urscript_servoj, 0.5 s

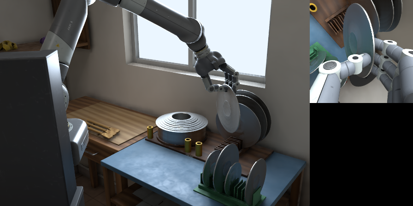R joints 27 29 -49 102 27 36 -29, 320 -614 340, 14 -49 -86, 24 -83 51, 0, tips 0 7 165, 30 27 177, 0 26 177, -30 26 176. Torso joints 790. Base. Camera -867 -350 721, 94 1 -34, -1 -100 -4
servoj([0.4709, 0.5068, -0.8585, 1.7803, 0.4739, 0.6277, -0.5004])
rq_move(255)
set_thumb([0.000, 0.007, 0.165])
set_index([0.030, 0.027, 0.177])
set_middle([0.000, 0.026, 0.177])
set_ring([-0.030, 0.026, 0.176])
set_torso([0.790])
set_base([0.000, 0.000, 0.0000])

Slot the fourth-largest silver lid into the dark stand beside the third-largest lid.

servoj([0.7784, 0.5561, -0.5538, 1.6037, 0.5681, 0.7319, -0.9796])
rq_move(254)
set_thumb([0.000, 0.009, 0.164])
set_index([0.030, 0.022, 0.175])
set_middle([0.000, 0.021, 0.175])
set_ring([-0.030, 0.021, 0.175])
set_base([0.000, 0.000, -0.0005])
